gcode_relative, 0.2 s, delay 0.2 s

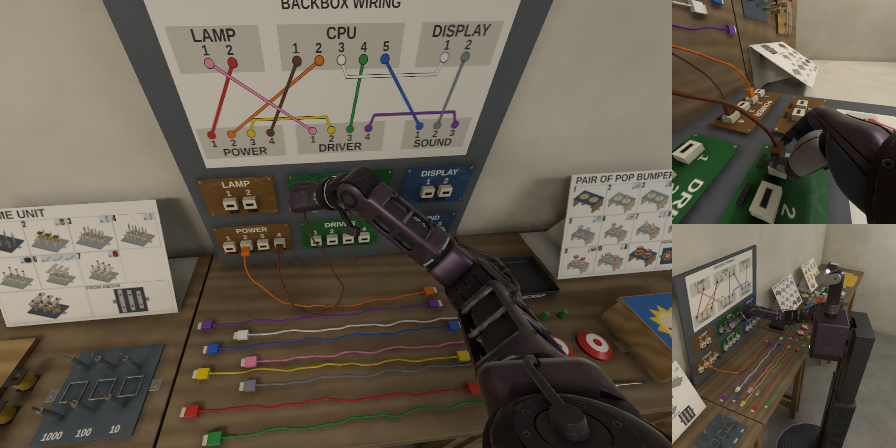R 618 -159 1115, 72 -17 -67, 25 97 2, 6, tips 13 27 104, 14 52 105, 6 38 52, -8 36 47, -18 36 42. Base. Head -23 43. Camera 123 -34 1526, 68 -28 -68, -39 -92 0

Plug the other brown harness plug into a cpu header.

G91 G1 X1.5 Y0.2 Z3.4 A1.6 B5.7 C0.2 S0.0
